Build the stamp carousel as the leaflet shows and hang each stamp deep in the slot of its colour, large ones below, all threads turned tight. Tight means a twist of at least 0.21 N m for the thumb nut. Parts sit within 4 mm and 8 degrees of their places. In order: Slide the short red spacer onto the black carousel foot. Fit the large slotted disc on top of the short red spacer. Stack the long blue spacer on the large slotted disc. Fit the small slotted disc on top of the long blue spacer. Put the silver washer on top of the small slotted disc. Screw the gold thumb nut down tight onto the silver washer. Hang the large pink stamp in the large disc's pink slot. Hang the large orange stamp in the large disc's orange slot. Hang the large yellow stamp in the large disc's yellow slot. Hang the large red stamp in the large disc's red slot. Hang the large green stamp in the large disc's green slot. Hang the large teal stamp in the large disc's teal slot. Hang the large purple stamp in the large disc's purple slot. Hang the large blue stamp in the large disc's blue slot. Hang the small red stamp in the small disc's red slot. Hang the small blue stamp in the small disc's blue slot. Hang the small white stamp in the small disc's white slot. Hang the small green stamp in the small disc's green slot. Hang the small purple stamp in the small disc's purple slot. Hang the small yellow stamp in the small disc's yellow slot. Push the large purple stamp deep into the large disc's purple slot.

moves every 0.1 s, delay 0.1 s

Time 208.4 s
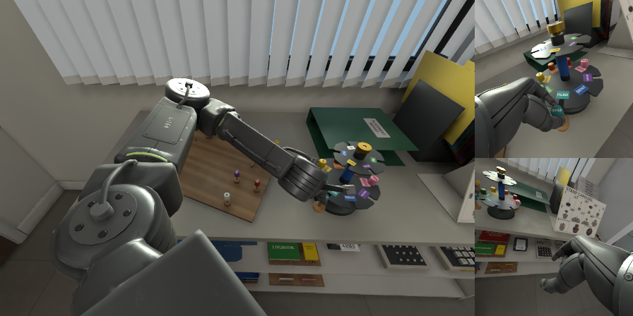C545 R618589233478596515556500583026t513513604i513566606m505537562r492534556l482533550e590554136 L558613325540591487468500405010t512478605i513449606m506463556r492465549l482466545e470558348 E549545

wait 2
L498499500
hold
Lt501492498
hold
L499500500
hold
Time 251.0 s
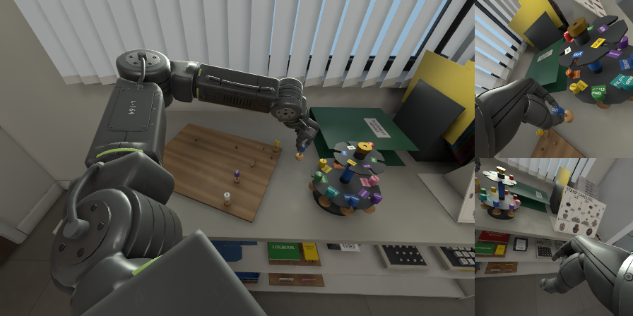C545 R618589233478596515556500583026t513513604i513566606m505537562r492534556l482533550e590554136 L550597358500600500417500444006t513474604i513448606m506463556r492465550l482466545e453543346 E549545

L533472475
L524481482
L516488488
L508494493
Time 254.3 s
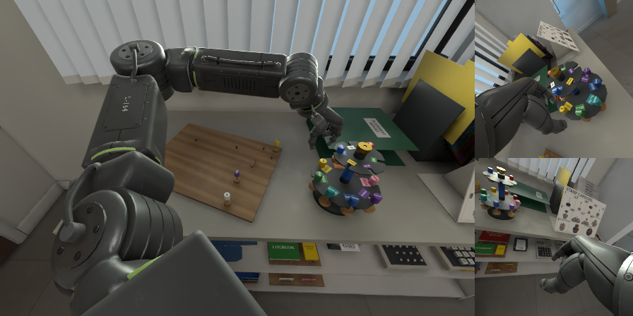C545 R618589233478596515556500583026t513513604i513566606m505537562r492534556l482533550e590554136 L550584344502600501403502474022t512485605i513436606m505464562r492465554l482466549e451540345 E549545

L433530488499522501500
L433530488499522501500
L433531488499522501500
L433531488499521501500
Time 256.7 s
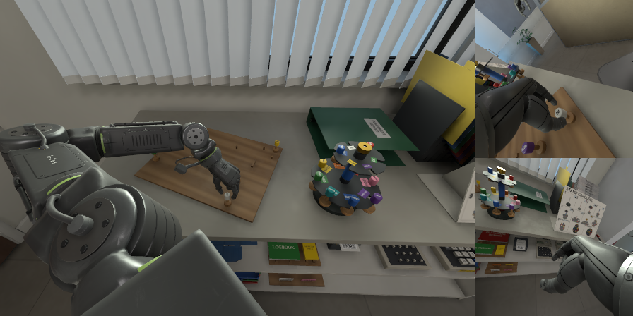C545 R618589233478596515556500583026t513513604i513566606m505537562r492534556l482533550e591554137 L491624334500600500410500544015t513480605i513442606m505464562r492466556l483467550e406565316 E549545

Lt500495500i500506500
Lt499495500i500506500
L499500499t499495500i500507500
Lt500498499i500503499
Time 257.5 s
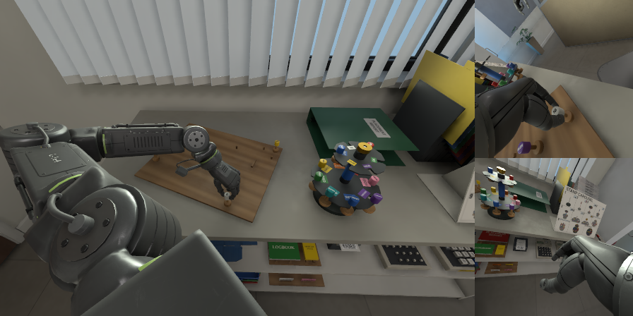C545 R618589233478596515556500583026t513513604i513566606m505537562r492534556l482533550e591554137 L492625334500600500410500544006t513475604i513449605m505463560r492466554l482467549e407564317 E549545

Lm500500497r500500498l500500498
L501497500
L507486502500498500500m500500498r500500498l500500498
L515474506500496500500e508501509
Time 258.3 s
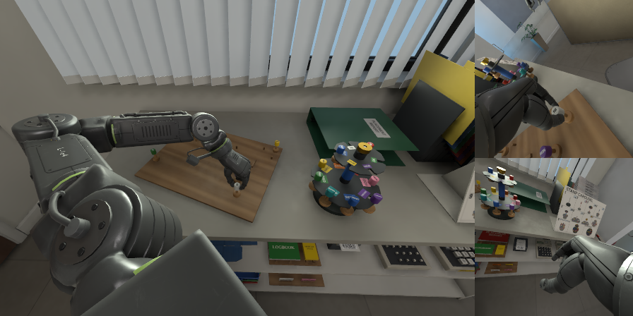C545 R619589233478597515556500583026t513513604i513566606m505537562r492534556l482533550e591554137 L501616338500600500407500537006t513475604i513449606m505463557r492467551l482467546e411563322 E549545

L560473524500487499500
L561473524501486499500
L561474523501486499500
L561474523501486499500e553473528
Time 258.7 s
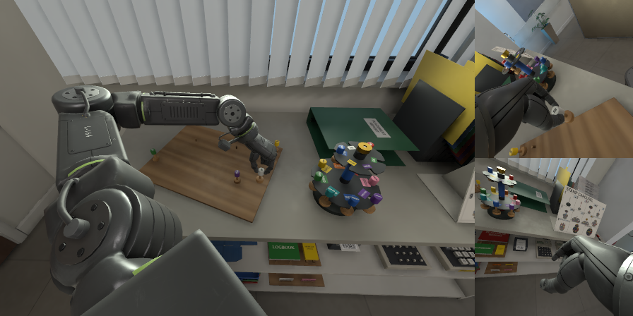C545 R618589233478597515556500583026t513513604i513566606m505537562r492534556l482533550e590554136 L519608346499600499403499524006t513475604i513449606m505463556r491466550l482466545e424555335 E549545

L561474524501487499500e557473525
L561473525501487499500e556471520
L561474524501486499500
L561474524501486499500
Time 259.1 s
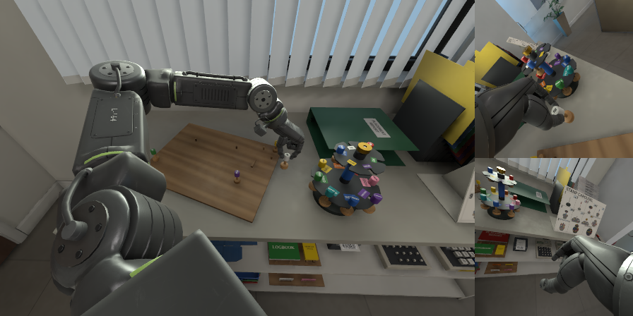C545 R618589233478597515556500583026t513513604i513566606m505537562r492534556l482533550e590554136 L538600353499600499401499510006t513475604i513449606m505463556r491466550l482466545e441547343 E549545

L561474524501486499500
L562474523501486499500
L563475521501486499500e563483501
L562478517501487499500e564483497
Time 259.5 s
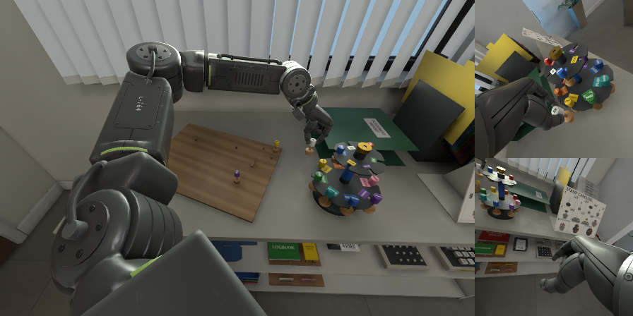C545 R618589233478597515556500583026t513513604i513566606m505537562r492534556l482533550e590554136 L557593361499600499400499495006t513475604i513449606m505463556r491466550l482466545e459540346 E549545

L555483509501488499500
L545489501501490499500
L531496495501493499500
L517500493501495499500
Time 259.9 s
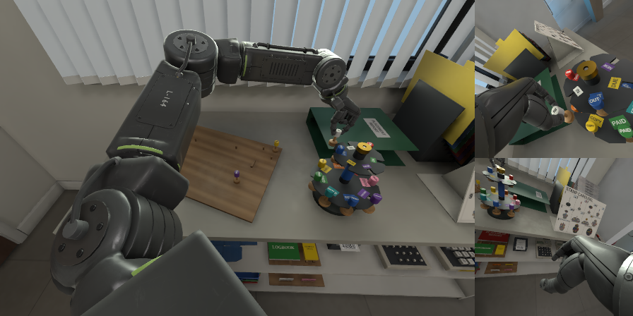C545 R618589233478596515556500583026t513513604i513566606m505537562r492534556l482533550e590554136 L575588363499600499402499482006t513475604i513449606m505463556r491466550l482466545e479535345 E549545

hold
L502501497
hold
hold
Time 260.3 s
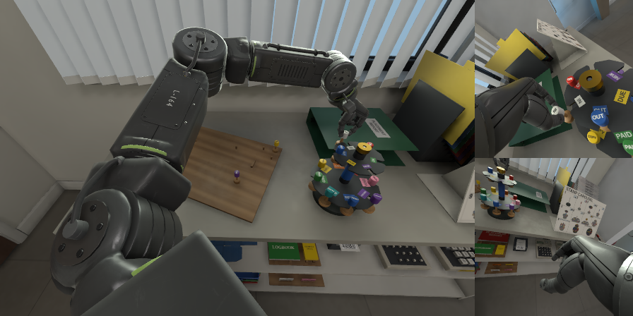C545 R618589233478596515556500583026t513513604i513566606m505537562r492534556l482533550e590554136 L577588362500600500402500480006t513475604i513449606m505463556r491466550l482466545e481535345 E549545

hold
L500500492500500499500
L501499485500500498500
L502499480
L502499480
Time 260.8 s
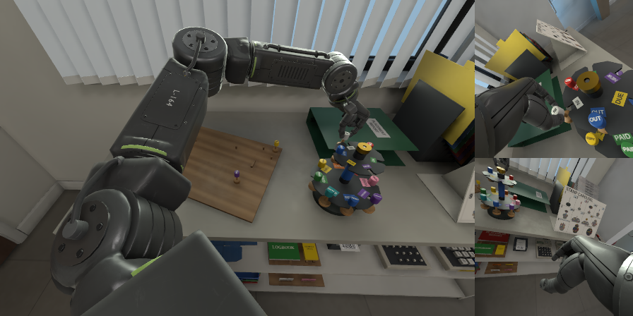C545 R618589233478596515556500583026t513513604i513566606m505537562r492534556l482533550e590554136 L577588360500600500402500480006t513475604i513449606m505463556r491466550l482466545e481534344 E549545

L501501484
L500502489
L500503494
hold
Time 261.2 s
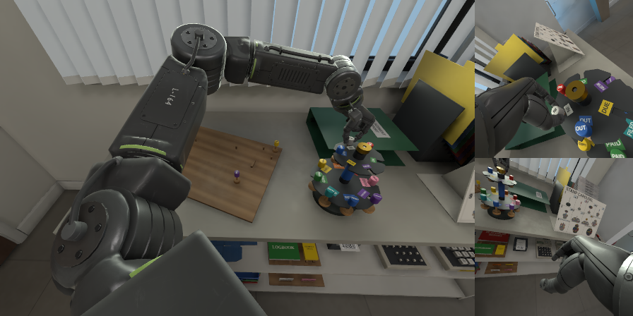C545 R618589233478596515556500583026t513513604i513566606m505537562r492534556l482533550e590554136 L578589355502600500402502480006t513475604i513449606m505463556r491466550l482466545e481533344 E549545

hold
hold
hold
Lt501497499i501504499
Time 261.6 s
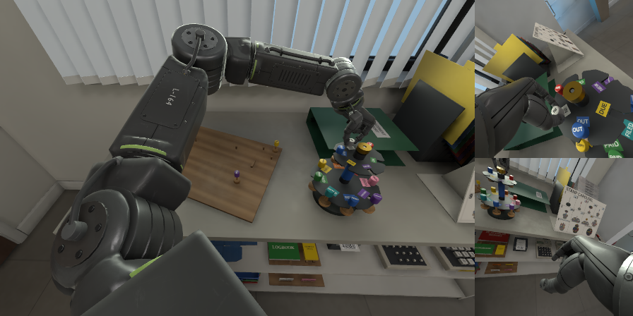C545 R618589233478596515556500583026t513513604i513566606m505537562r492534556l482533550e590554136 L578589354501600500402501480006t513475604i513449606m505463556r491466550l482466545e481533344 E549545

Lt501500500i500501500
L499498500t500501500i500499500
Lt500501500i500498500
L499497499t500502500i500497500
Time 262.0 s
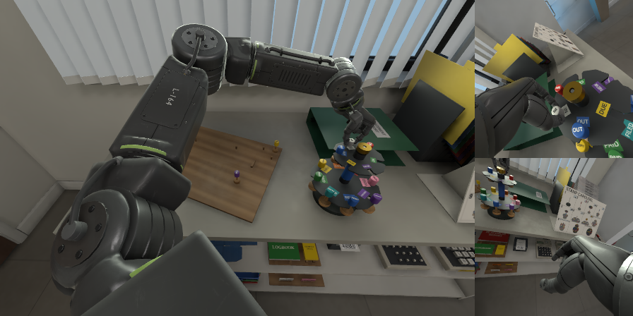C545 R618589233478596515556500583026t513513604i513566606m505537562r492534556l482533550e590554136 L578589354501600500402501480008t513476605i513448606m505463556r491466550l482466545e481533344 E549545

L498495499t500503500
L496485500500499500500t500508500i500491500m500500502r500500502l500500501e498493498
L491476501500498500500t500508500i500490499m500499503r500500504l500500502e492488497
L473474505500497500500t500505500m500499503l500500503e475488499
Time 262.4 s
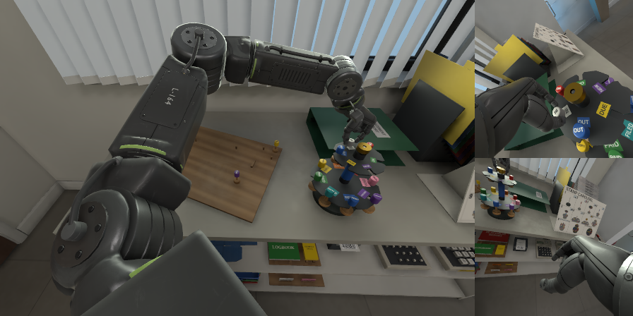C545 R618589233478596515556500583026t513513604i513566606m505537562r492534556l482533550e590554136 L578588354502600500402501480013t513480605i513444606m505463556r491466550l482466545e481533344 E549545

L453480508500497500500m500500504r500500503e455494502
L437491512500497500500m500501504e440504504
L428501513500497500500r500500501l500500501e433511502
L426508514499497500500r500500501
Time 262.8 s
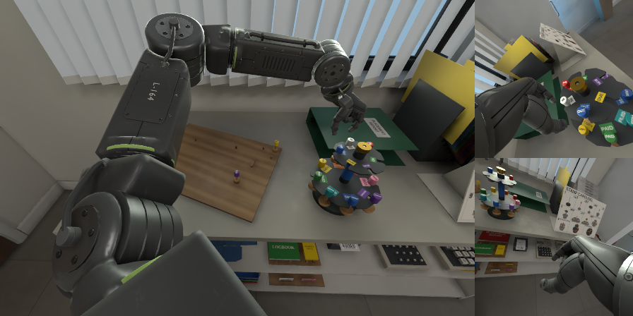C545 R618589233478596515556500583026t513513604i513566606m505537562r492534556l482533550e590554136 L567581357502600500403502477022t513485605i513436605m505463561r491466554l481466548e469530344 E549545

L426513513499497501500
L426516513499497501500l501500501
L426518512500497501500
L425518513500497501500
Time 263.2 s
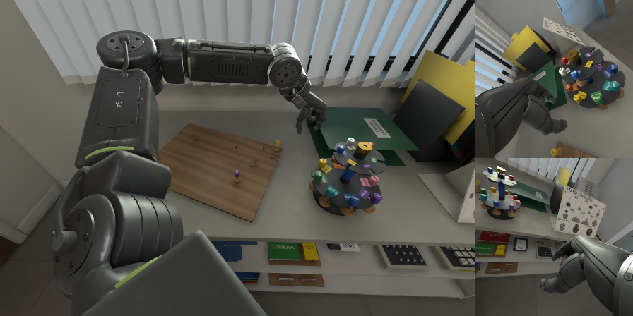C545 R618589233478596515556500583026t513513604i513566606m505537562r492534556l482533550e590554136 L545584361502600500404502473022t513485605i513436605m505464562r491466555l482466549e448537343 E549545

L425519513500497501500l500501501
L426519513500497501500
L426520513499497501500
L426520513499497501500
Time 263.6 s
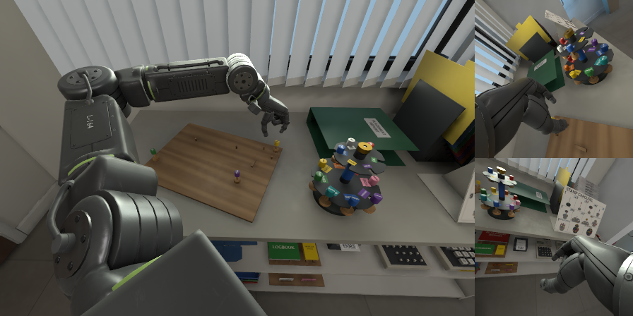C545 R618589233478596515556500583026t513513604i513566606m505537562r492534556l482533550e590554136 L523590365502600500405502470022t513485605i513436605m505464562r491466555l482467550e428550337 E549545

L426520513500497502500
L426519513500497502500
L426519513500497502500
L426519513500497501500
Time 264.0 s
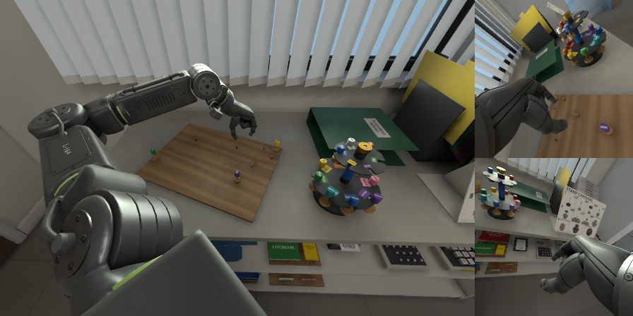C545 R618589233478596515556500583026t513513604i513566606m505537562r492534556l482533550e591554136 L501596369502600500406502467022t513485605i513436605m505464562r491466555l482467550e414563326 E549545

L425520512500497501500
L425520513500496501500
L425519513e480508466
L425519513500496501500e483501471
